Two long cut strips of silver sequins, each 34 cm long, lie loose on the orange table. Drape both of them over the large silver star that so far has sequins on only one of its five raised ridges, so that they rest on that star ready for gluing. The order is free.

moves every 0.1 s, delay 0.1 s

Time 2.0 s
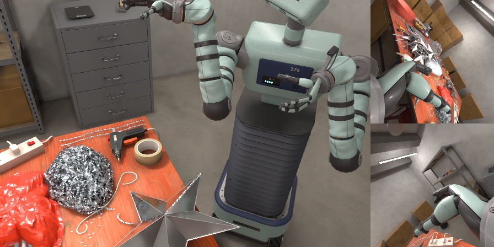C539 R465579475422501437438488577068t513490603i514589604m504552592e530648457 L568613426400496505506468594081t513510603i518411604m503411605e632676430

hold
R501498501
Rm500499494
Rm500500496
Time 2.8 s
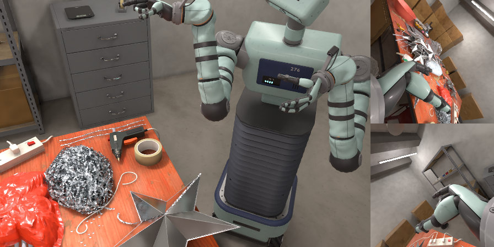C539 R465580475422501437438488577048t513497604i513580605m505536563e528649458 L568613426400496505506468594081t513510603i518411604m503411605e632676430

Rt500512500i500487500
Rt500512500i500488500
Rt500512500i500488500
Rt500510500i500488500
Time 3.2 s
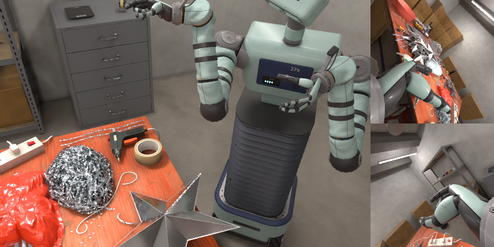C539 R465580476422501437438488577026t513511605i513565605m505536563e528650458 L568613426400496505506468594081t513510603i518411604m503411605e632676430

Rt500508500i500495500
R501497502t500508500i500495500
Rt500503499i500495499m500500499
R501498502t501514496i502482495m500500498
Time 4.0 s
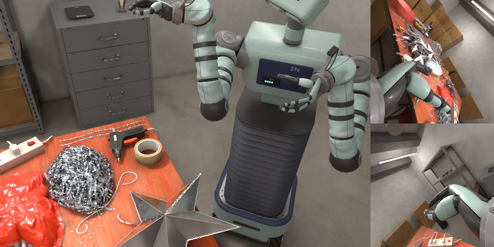C539 R465580476422501437437488577000t514529603i514547603m505537561e528649458 L568613426400496505506468594081t513510603i518411604m503411605e632676430

R496502504502503501500
R490506508504507502500
R485508511506511504500e485523510
R481510514508513505500e483528515
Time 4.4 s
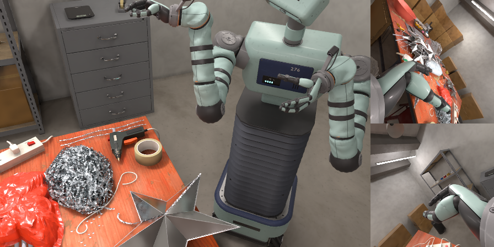C539 R462582478418502443444483581008t513525604i513554605m505537562e525653460 L568613426400496505506468594081t513510603i518411604m503411605e632676430

R478511518510516507500e478534521
R477511521513518510500e474540529
R478510522516519513500e472544537 L500499502
R480507521519518516500e471545545
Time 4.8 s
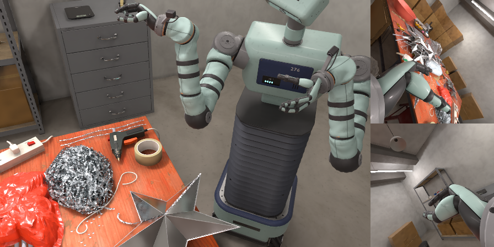C539 R452587486406499466469462587008t512525604i513554605m505537562e515666468 L568614426400496505506468594081t513510603i518411604m503411605e632676430

R483505520522517519500e471545555
R487503515526515522500e473542564
R490502508530511524500e475537573
R494503500533507524500e478529580
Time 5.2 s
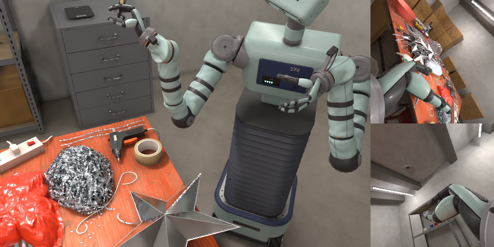C539 R444589494404475485510425565008t512525604i513554605m505537562e500688500 L568614427400496505506468594081t513510603i518411604m503411605e632676430

R498507491536503523500e481519586
R501514483540498522500e485509589
R502523477543493519500e489498590
R503534474545490514500e492486588
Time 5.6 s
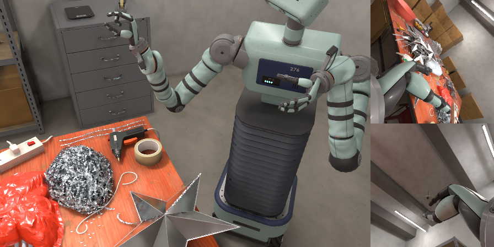C539 R443594488414460468535409522008t512525604i513554605m505537562e494693528 L567614427400496505506468594081t513510603i518411604m503411605e632676430

R504546473547487510500
R503560476549485504500
R501572484550484498500
R500581496551485493500e501454558
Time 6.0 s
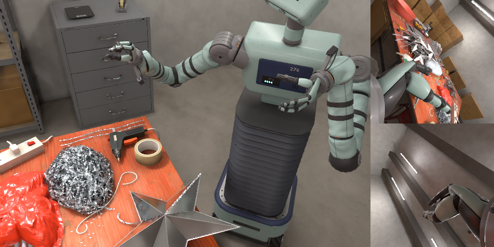C539 R444619475428488431547419466008t512525604i513554605m505537562e492684565 L567614427400496505506468594081t513510603i518411604m503411605e632677430

R501585510550487488500e502451550
R502584524548490485500e501450540
R503576535544493484500e501451532
R504565543541495484500e500453524
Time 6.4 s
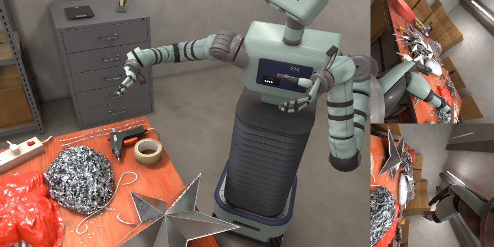C539 R445658482445551434544451425008t512525604i513554605m505537562e494665587 L568614427400496505506468594081t513510603i518411604m503411605e632677430

R506553546537497485500e499456517
R507541544532499487500e498464511
R506530540526500489500
R505520533521500492500
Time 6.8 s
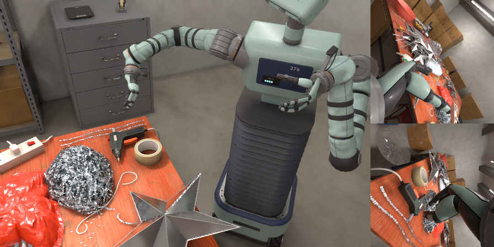C539 R448682503462587469540486410008t512525604i513554605m505537562e495648595 L568614427400496505506468594081t513510603i518411604m503411605e633677431

R504512523515500495500
R503506513508500497500
R502501506
R501498502501500500500 L502498501
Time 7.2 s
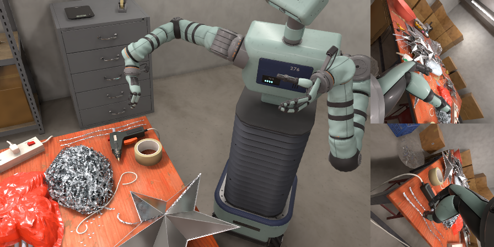C539 R449688512468594486540500408008t512525604i513554605m505537562e495639597 L567614427400496505506468594081t513510603i518411604m503411605e633677431

hold
hold
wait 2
R501498499
R502498499
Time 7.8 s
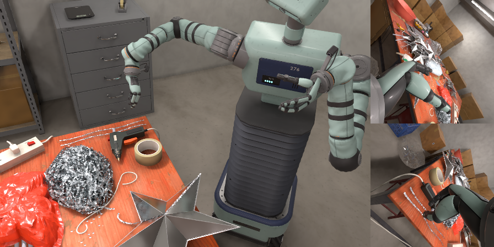C539 R449688512468594487540500408008t512525604i513554605m505537562e495639597 L568613427400496505506468594081t513510603i518411604m503411605e633677431

hold
hold
R503502498
R504507496
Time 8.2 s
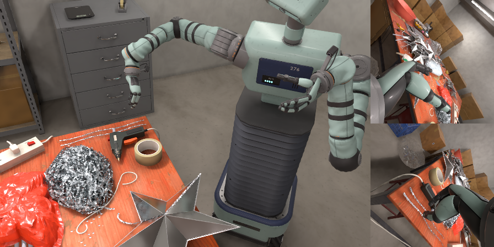C539 R449688512468594487540500408008t512525604i513554605m505537562e495639597 L568613427400496505506468594081t513510603i518411604m503411605e633677431

R506514492500499500500
R509520489
R510523488500499500500
R510522488
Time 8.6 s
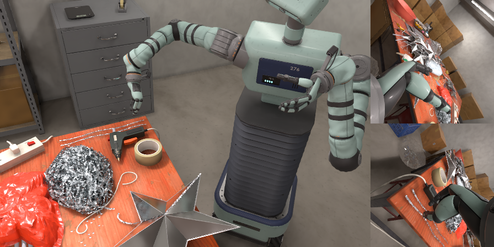C539 R452696508469594486540500409008t512525604i513554605m505537562e493643594 L568614427400496505506468594081t513510603i518411604m503411605e633677431

R508516491500499500500
R506509495
R504503498
hold
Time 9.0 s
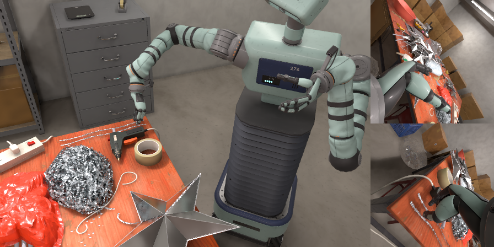C539 R455702504469594486542500409008t512525604i513554605m505537562e491645592 L568614427400496505506468594081t513510603i518411604m503411605e633677431

R501498500
hold
hold
R501500500
R502501499
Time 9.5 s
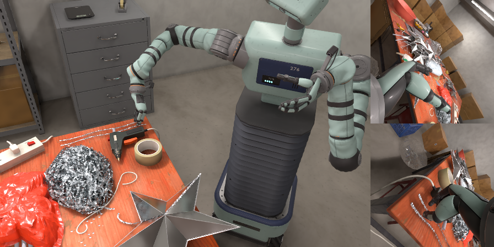C539 R455703504469594486542500409008t512525604i513554605m505537562e491645592 L568614427400496505506468594081t513510603i518411604m503411605e633677431

R502501498
R502501498
R502502498
R502502498
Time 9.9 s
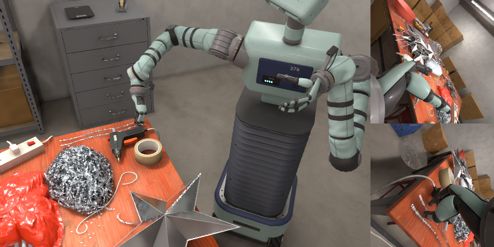C539 R455704503469594486542500409008t512525604i513554605m505537562e491646592 L568614427400496505506468594081t513510603i518411604m503411605e633677431

R502501498
R502501498
R501498501t501500500
hold
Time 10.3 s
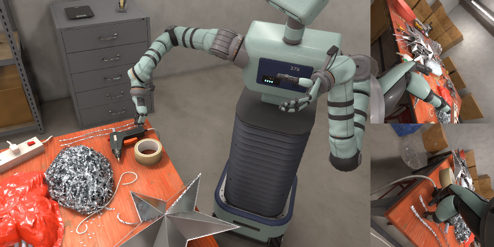C539 R456705502469594486542500409008t512524604i513554605m505537562e490646591 L568613427400496505506468594081t513510603i518411604m503411605e633677431

R500498501i500501501
hold
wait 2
Rt500505500i500494500
hold
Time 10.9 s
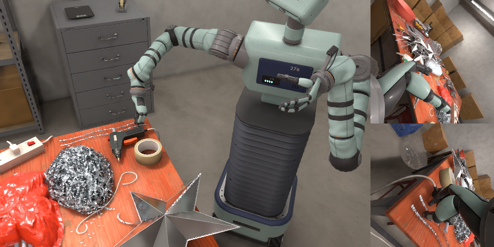C539 R456705502469594486542500409008t513524604i513554606m505537562e490646591 L568613427400496505506468594081t513510603i518411604m503411605e633677431

Ri501493500
R501499501t500504500i501493499
Rt500504500i501493499
Rt500504500i501494499
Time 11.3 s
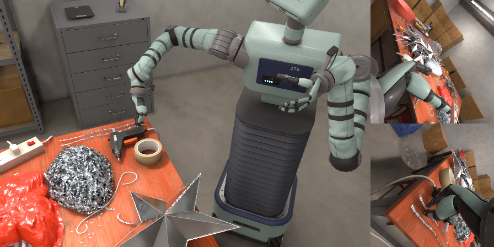C539 R456705502469594486542500409000t513529604i513548606m505537562e490646591 L568614427400496505506468594081t513510603i518411604m503411605e633677431

Rt500504500
Rt500504500i501497499
Rt500505500i501495499
Rt500506500
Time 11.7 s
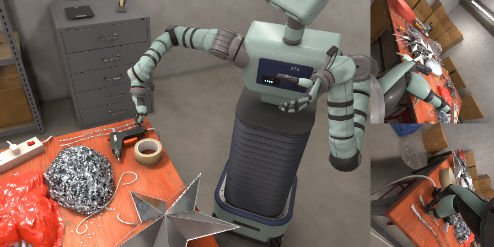C539 R456705502469594486542500409000t513533605i514544606m505537562e490646591 L568613427400496505506468594081t513510603i518411604m503411605e633677431

Rt500507500
Ri500498500
Rt500506498i500495498m500500499
Rt500507498m500500498
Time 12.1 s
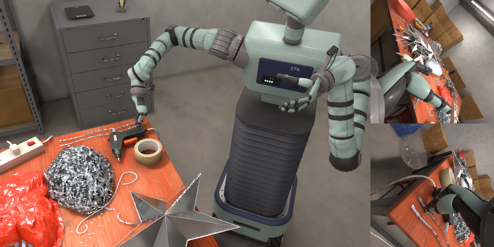C539 R456705502469594486541500409000t513535606i514543606m505537562e490646591 L568613427400496505506468594081t513510603i518411604m503411605e633677431

R502499501
R506499503t501509498i501495498m500500498
R511499505
R516499507
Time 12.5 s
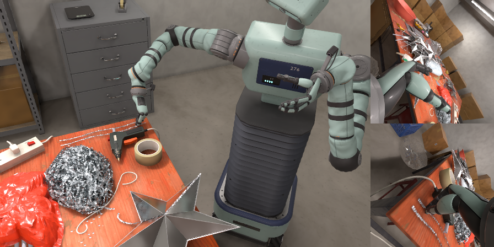C539 R457705503469594486541500409000t511534606i514541605m505537560e491646592 L568614427400496505506468594081t513510603i518411604m503411605e633677431

R519498509i501495499m500500499
R520498510
R517499508
R513499506
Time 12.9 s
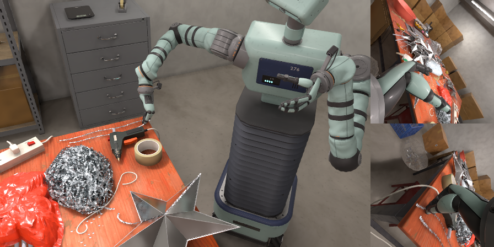C539 R464705506469594486541500409000t510535606i515541605m505537559e496645596 L568613427400496505506468594081t513510603i518411604m503411605e633677431

R508499504
hold
hold
hold
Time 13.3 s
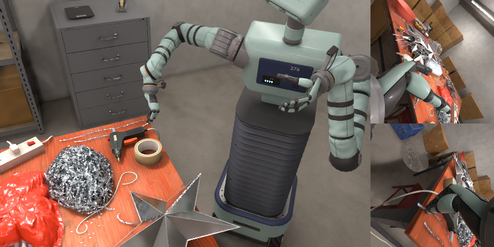C539 R467705508469594486541500409000t510535605i515542605m505537559e498645598 L568613427400496505506468594081t513510603i518411604m503411605e633677431

R504498501t503507498i500496498
R508498502t503500500i499502500m500500501
R511498503t502491500i498509501m500499503
R512498504t503489499i498511500
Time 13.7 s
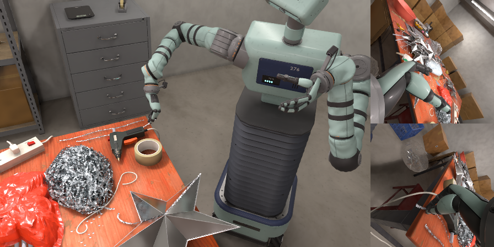C539 R469705508469594486541500409000t510535605i514543605m505537560e499645599 L568614427400496505506468594081t513510603i518411604m503411605e633677431

R510501503t503492499m500500502
R509504502
R505506502
R502505501t500499500
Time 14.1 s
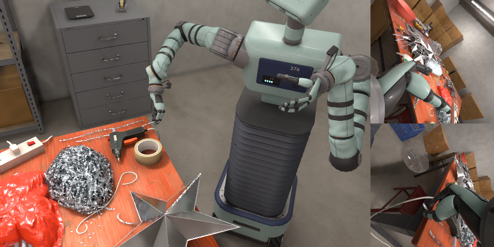C539 R473707509469594486541500409006t513526605i513553605m505537562e502645601 L568613427400496505506468594081t513510603i518411604m503411605e633677431

R501502500
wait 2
Rt500503500i500499501
Rt500505500i501497501
Rt500505500i501495500
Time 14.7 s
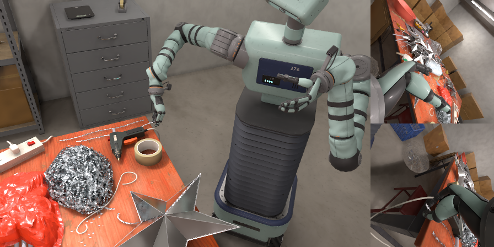C539 R473708509469594486542500409006t513526605i513553605m505537562e502646601 L568613427400496505506468594081t513510603i518411604m503411605e633677431

Rt500505500i501493500
Rt499505500i500494500
Rt499505500i500494500
Rt500505500i501493498
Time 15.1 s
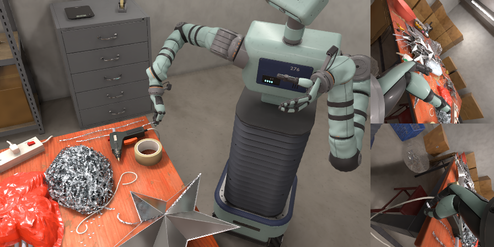C539 R473708509469594486542500409000t513532605i514547606m505537562e502646600 L568613427400496505506468594081t513510603i518411604m503411605e633677431

Rt500506500i501493498
Rt500507499
Rt501507498i501495499
Rt501509497i501493497m500500498
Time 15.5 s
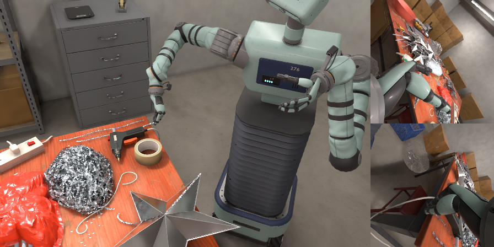C539 R473708509469594486542500409000t512534606i514542605m505537562e502646600 L568613427400496505506468594081t513510603i518411604m503411605e633677431

Rm500500497
hold
R500495500499500500500i501493498m500500497 L502498500e497502503
R499490499498501501500 L503498499e494504505
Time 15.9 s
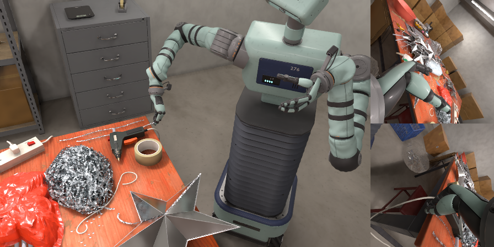C539 R473708509469594486542500409000t512535605i514543605m505537560e502646600 L568613427400496505506468594081t513510603i518411604m503411605e633677431

R498485498496503502500 L504499498500499500500
R497481496494504502500 L504499497500498500500
R495477494493505502500 L505498497500498500500
R493473492491506503500 L506498496500498500500
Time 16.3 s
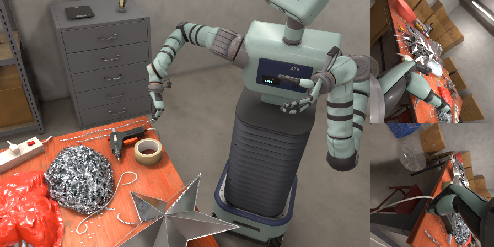C539 R472702508467593482538496408000t512535605i514542605m505537558e503646602 L568614425400496504505467594081t513510603i518411604m503411605e631677432

R491468489489507503500 L507498494500498500500e500503503
R489464487487508503500 L508499493500497500500e497505505
R487462485486508504500 L509499492500496500500e499504503
R486461483485508505500 L510499492500496500500
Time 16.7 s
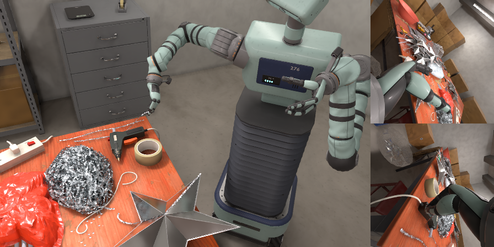C539 R467689503461588472529483406000t512535605i514542605m505537558e505647603 L571613423400497500501467595081t513510603i518411604m503411605e631678432

R485461481484508505500 L511498490500496500500
R485460479484508504500 L512498489500496500500
R484460477484508505500 L513499489500495501500
R484460476485508505500e485529478 L514499489500495501500e500505503
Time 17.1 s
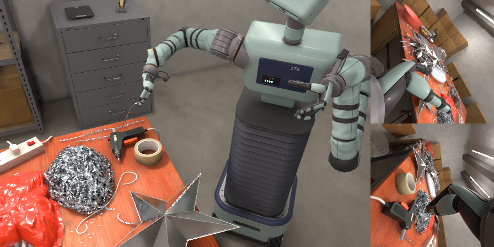C539 R460672494452577459519463409000t512535605i514542605m505537558e503652600 L575613418400497494496467594081t513510603i518411604m503411605e633678432

R485459475485508505500e482532471 L515498489499495500500e498504504
R485459473486508506500e480532465 L515498488500494500500e497503504
R487460472487508506500e477529459 L515498489500494500500e499503503
R490460471488509505500e475525454 L515499489500495500500
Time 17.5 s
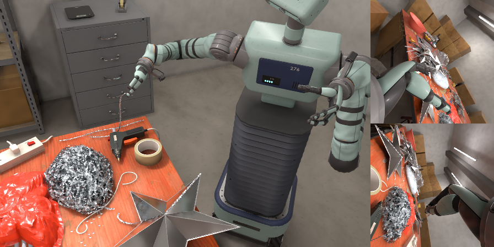C539 R452655482441563450512445417000t512535605i514542605m505537558e496665588 L581613412401496487488468594081t513510603i518411604m503411605e633680433

R493460469490510505500e473518449 L515499490500495500500
R496460467492510504500e471509445 L514498491500495500500
R501462466494510503500e471500443 L513498493500496500500
R505465465496510502500e472492442 L513498493500496500500
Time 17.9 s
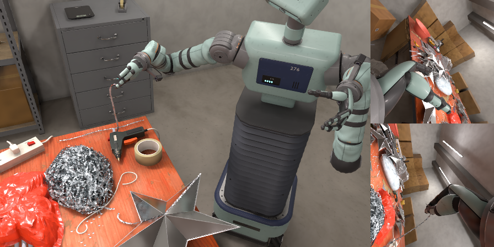C539 R448638468431552450505434425000t512535605i514542605m505537558e484671567 L587613407402497479481467593081t513510603i518411604m503411605e636680433

R510468464498510500500e473480442 L511498494500496501500
R515471462500510497500e475471442 L510498495500497501500
R519477460503508495500e480467440 L509498496500498500500
R521482459504507493500e487469437 L508499497500498500500
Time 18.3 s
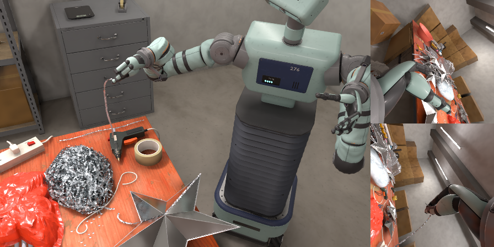C539 R451624452424551459492431428000t512535605i514542605m505537558e472664542 L591613404404496474477467592081t513510603i518411604m503411605e638680432

R522488458505505491500e496476435 L507499498500498500500
R523492457507502489500 L506498498499498500500
R523496456507500487500 L505498499
R521500456507498487500
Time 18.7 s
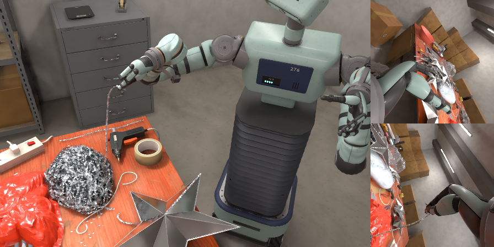C539 R459619434429564470477439424000t512535605i514542605m505537558e470653515 L594614402404497471474468591081t513510603i518411604m503411605e639681432

R518503460506497488500 L503498501
R515504465505496489500
R512504471504496491500
R509504476503496493500
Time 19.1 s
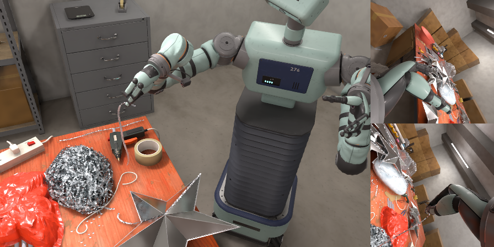C539 R467621416443578474469451419000t512535605i514542605m505537558e477649495 L594614402404496471473468591081t513510603i518411604m503411605e639681432

R506503481502497495500
R504503486501497496500
R502501492501498497500
R501499497
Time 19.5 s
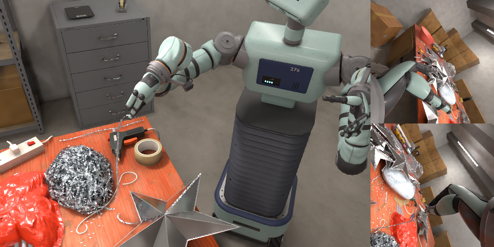C539 R470623407451584475468456416000t512535605i514542605m505537558e480647488 L594614402404496471473468591081t513510603i518411604m503411605e639681432

hold
R502499501
hold
hold
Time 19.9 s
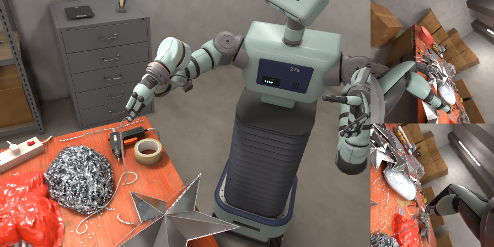C539 R470623406453584475468457415000t512535605i514542605m505537558e481646487 L594614402404496471474468591081t513510603i518411604m503411605e639681432

hold
hold
L501497502
R501498502 L502496503
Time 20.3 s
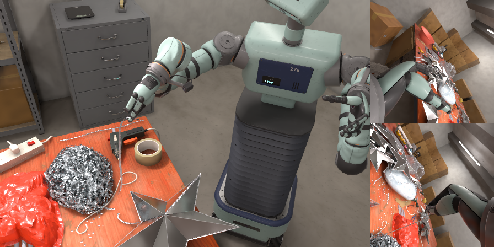C539 R470623406453584475468457415000t512535605i514542605m505537558e481646487 L594614402404496471474468591081t513510603i518411604m503411605e639681432

hold
hold
hold
hold
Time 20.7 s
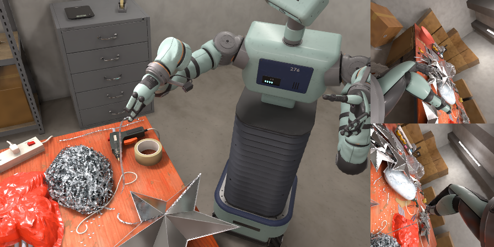C539 R470623406453584475468457415000t512535605i514542605m505537558e481646487 L595613402404496471474468591081t513510603i518411604m503411605e639680431

hold
hold
hold
hold
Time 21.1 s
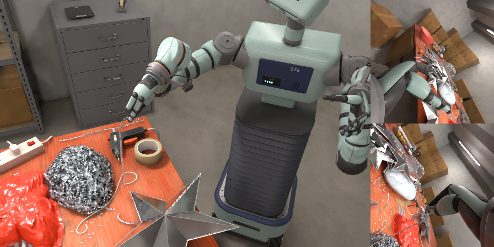C539 R470623406453584475468457415000t512535605i514542605m505537558e481646487 L595613402404496471474468591081t513510603i518411604m503411605e639680431

hold
hold
hold
hold
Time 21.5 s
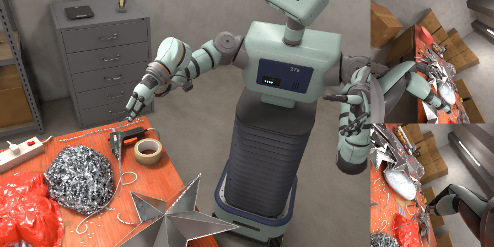C539 R470623406453584475468457415000t512535605i514542605m505537558e481646487 L595613402404496471474468591081t513510603i518411604m503411605e639680431

hold
hold
hold
hold
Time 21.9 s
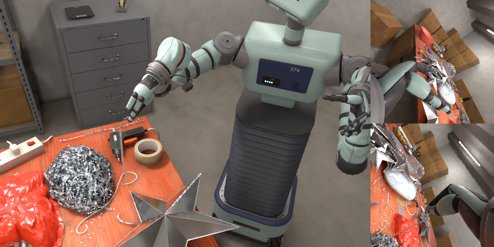C539 R470623406453584475468457415000t512535605i514542605m505537558e481646487 L595613402404496471474468591081t513510603i518411604m503411605e639680431

hold
hold
hold
hold
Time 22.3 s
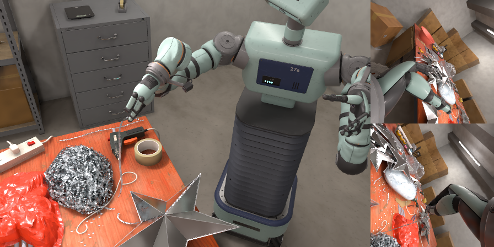C539 R470623406453584475468457415000t512535605i514542605m505537558e481646487 L595613402404496471474468591081t513510603i518411604m503411605e639680431

hold
hold
hold
hold
